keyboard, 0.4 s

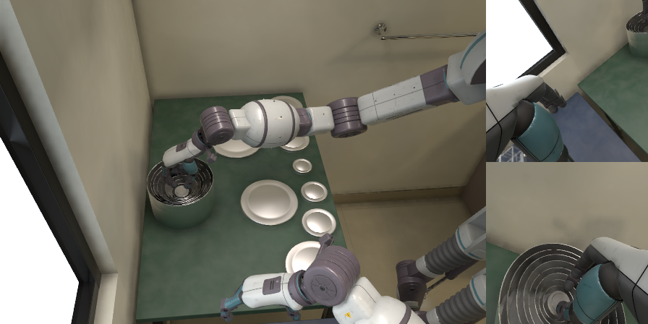R -191 1040 897, -2 100 -7, -99 -1 10, 8, tips 22 38 152, 23 79 154, 9 54 87. L 46 927 429, -1 100 1, 100 1 -10, 119, tips 21 14 152, 30 -130 154, 5 -130 155. Base. Camera 1141, 0 72 69, 100 0 0

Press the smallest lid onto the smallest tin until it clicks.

R> f7 s1 i4 z5
